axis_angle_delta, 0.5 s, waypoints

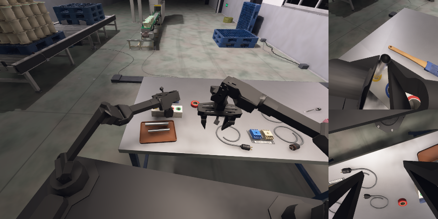R 288 -115 228, 5 -3 -100, -5 100 -3, 66. L 563 180 127, 58 58 -57, 57 -79 -23, 14. Camera -125 15 664, 73 13 -67, 18 -98 0

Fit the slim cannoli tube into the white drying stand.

right position: 0.0 0.0 0.0; rotation: -0.74 0.32 -0.59 0.4
left position: -1.0 1.1 -0.8; rotation: -0.44 -0.50 0.75 17.3; gripper: 0.5
